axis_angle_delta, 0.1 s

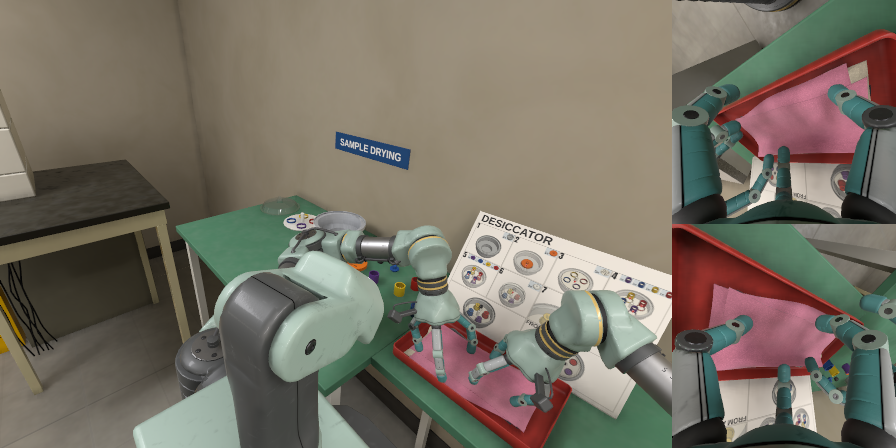R 492 -16 72, -1 39 -92, 0 92 39, 80, tips 0 -48 147, 41 24 147, -42 24 147. L 463 83 69, 0 -34 -94, 0 94 -34, 108, tips 0 62 147, 54 -31 147, -53 -31 147. Base. Camera -49 -142 616, 59 68 -44, 76 -65 3

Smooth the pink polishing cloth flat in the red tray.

right position: 0.0 0.0 -0.9; rotation: -0.25 0.72 0.65 0.1; gripper: 8.0; thumb: 0.0 0.0 0.0; index: 0.0 0.0 0.0; middle: 0.0 0.0 0.0
left position: 0.0 0.0 -0.9; rotation: 0.56 -0.55 -0.62 0.1; gripper: 10.8; thumb: 0.0 0.0 0.0; index: 0.0 0.0 0.0; middle: 0.0 0.0 0.0
